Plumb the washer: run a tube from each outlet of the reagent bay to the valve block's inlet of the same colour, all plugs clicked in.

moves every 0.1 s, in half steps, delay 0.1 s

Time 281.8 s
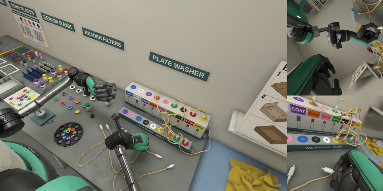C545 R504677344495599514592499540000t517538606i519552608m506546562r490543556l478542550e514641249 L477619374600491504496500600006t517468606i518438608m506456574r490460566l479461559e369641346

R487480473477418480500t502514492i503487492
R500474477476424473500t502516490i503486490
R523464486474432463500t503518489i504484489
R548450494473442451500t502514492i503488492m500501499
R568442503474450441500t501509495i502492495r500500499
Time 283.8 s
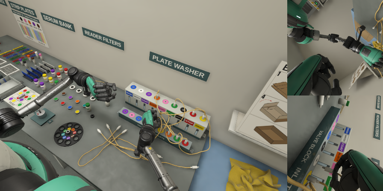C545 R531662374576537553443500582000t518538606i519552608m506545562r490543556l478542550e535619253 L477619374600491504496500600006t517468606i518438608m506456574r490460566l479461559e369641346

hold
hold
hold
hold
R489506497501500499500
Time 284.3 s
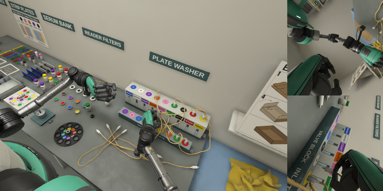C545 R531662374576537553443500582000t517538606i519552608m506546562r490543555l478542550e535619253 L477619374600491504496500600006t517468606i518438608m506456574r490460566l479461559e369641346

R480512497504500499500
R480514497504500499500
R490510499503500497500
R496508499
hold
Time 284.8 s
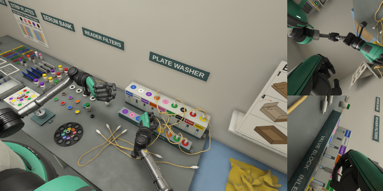C545 R527665374576535554442499582000t517538606i519552608m506546562r490543555l478542550e533622253 L477619374600491504496500600006t517468606i518438608m506456574r490460566l479461559e369641346

hold
hold
R500498503497500503500
R501500504493500507500
R501504504
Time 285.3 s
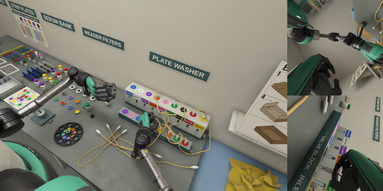C545 R527665374576536554443499582000t517538606i519552608m506546562r490543555l478542550e533622253 L477619374600491504496500600006t517468606i518438608m506456574r490460566l479461559e369641346

R501510501
R499512499
R499510499
R499508499
R499506499
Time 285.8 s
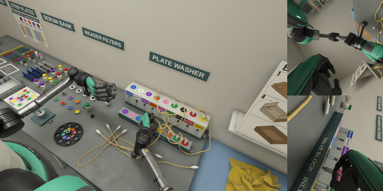C545 R527668374575539553443499582000t517538606i519552608m506546562r490543555l478542550e533622254 L477619374600491504496500600006t517468606i518438608m506456574r490460566l479461559e369641346

R500508497
R500510497t501511494i502489493m500499501
R500512497t502513493i503488492
R500514497t502515491i503486490
Rt503517490i503484489
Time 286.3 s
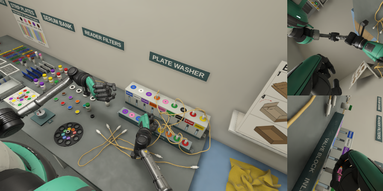C545 R527669374575538553442499582000t517538606i519552608m506545563r490543555l478542550e532623253 L477619374600491504496500600006t517468606i518438608m506456574r490460566l479461559e369641346

Rt503518488i504483487
Rt503519488i504482487
hold
R500512497
R500516497
R501520496
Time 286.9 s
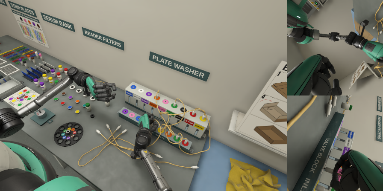C545 R527669374575538553443499582000t517539606i519552608m506545563r490543555l478542550e532623253 L477619374600491504496500600006t517468606i518438608m506456574r490460566l479461559e369641346

R501524496
R503528497
R503530497
R504528496
hold
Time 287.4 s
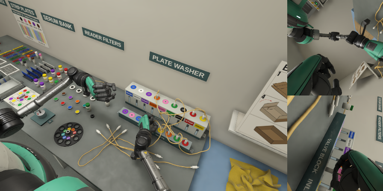C545 R527670374575538554442499582000t516539606i519552608m506545563r490543555l478542550e531624253 L477619374600491504496500600006t517468606i518438608m506456574r490460566l479461559e369641346

hold
hold
R503516500
R501506504e506494508
R500498506
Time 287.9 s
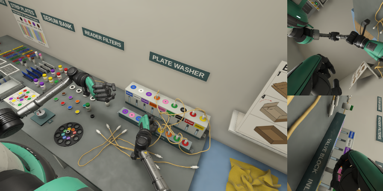C545 R527670374575539553442499582000t517539606i519552608m506545563r490543555l478542550e532624254 L477619374600491504496500600006t517468606i518438608m506456574r490460566l479461559e369641346

R499494507
hold
R499494504
hold
hold
R499496501 L489500506
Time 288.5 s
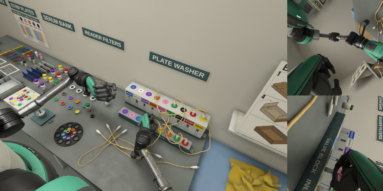C545 R527670375575539553443499582000t517539606i519552608m506545563r490543555l478542550e532623255 L477619374600491504496500600006t517468606i518438608m506456574r490460566l479461559e369641346

R496496501t503513491i503489491m500500502r500499502l500499501 L479500513
R494496500t501502497i500501497m500499507r500499504l501498505 L466500520
Rt501494501i499509500r500498508l501497506 L460502523
R494496497t501493501i499510500m500499508r500499505l501499507 L463500520
R493496496t500493501i499509501 L473500516
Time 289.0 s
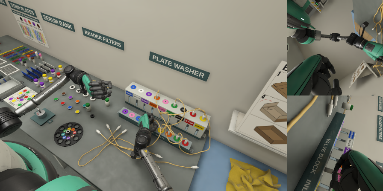C545 R527669375575538553442499582000t518535606i519557607m507543569r490541561l479539556e532623254 L470619379600491504496500600006t517468606i518438608m506456574r490460566l479461559e365641346

R491498494t500497500i500504501r500500502 L484500510
R489492492i500500501m500501502l500500502
R482476485t500501500i500499500r500500502
R474460477499500501500r500500502
R472450472494496506500
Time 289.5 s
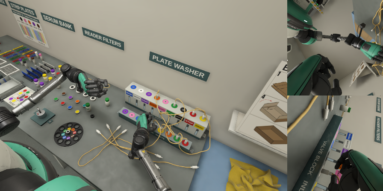C545 R524667373575539553442499582007t518531607i518562608m507544574r490541564l479539560e533623253 L467619380600491504496500600006t517468606i518438608m506456574r490460566l479461559e364640346

R476450468489492511500r500499501
R489470460475484526500
R498492456465476538500e542408474
R506502460465476538500e538404484
R508506469469480531500e527418496
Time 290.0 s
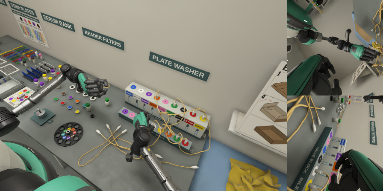C545 R518659364561559553434502575006t518532607i518562608m507544574r490540566l479539560e541609247 L467619380600491504496500600006t517468606i518438608m506456574r490460566l479461559e364640346

R507510476470484527500e518428507
R508510477472486526500e514434511
R511508477473486524500e510444510
R513510476470484524500e506466508
R510508476469484523500
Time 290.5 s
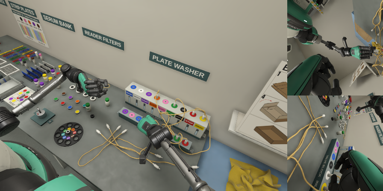C545 R519662356536583542423501564006t518532607i518562608m507544574r490540566l479539560e545591248 L467619380600491504496500600006t517468606i518438608m506456574r490460566l479461559e364640346

R506510475469484523500
R506510475466482523500
R510516465452474528500
R510520456441464531500
R510520453442452527500
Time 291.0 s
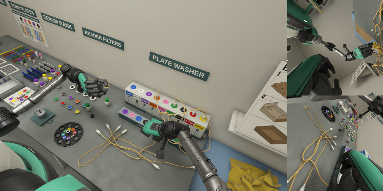C545 R521666346507599511411502546006t518532607i518562608m507544574r490540566l479539560e545591257 L467619380600491504496500600006t517468606i518438608m506456574r490460566l479461559e364640346

R510520453453440516500e482512589
R507520456469428506500
R506518458482418501500
R504522459486414497500
R507528462484414493500e473506561
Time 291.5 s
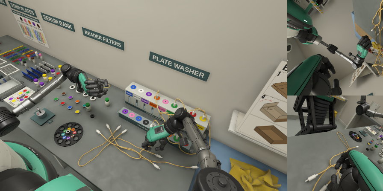C545 R523671334502598481401499486006t518532607i518562608m507544574r490540566l479539560e540595276 L467619380600491504496500600006t517468606i518438608m506456574r490460566l479461559e364640346

R506542472477422486500e462510575
R503552483469434480500
R500548492472452480500
R500536497479470482500
R501520499489486489500
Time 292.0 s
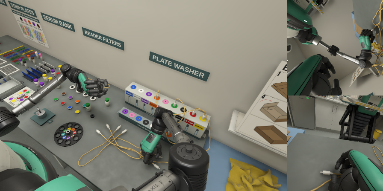C545 R524681328525592469423500436006t518532607i518562608m507544574r490540566l479539560e530599290 L467619380600491504496500600006t517468606i518438608m506456574r490460566l479461559e364640346

hold
hold
R499500499
hold
R497502497
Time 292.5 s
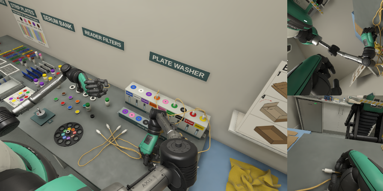C545 R524683328532588466427500432006t518532607i518562608m507544574r490540566l479539560e527601294 L467619380600491504496500600006t517468606i518438608m506456574r490460566l479461559e364640346

R497504492
R494504489501502499500
R494504489
R496504490500502500500
R496504490
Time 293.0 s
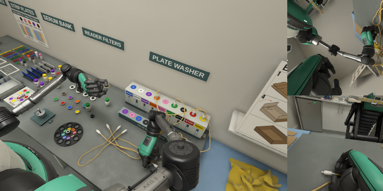C545 R523684326532588466426501432006t518532607i518562608m507544574r490540566l479539560e528601292 L467619380600491504496500600006t517468606i518438608m506456574r490460566l479461559e364640346

R494506492500502500500
R497508494
R500510497
R499512499
R499512499
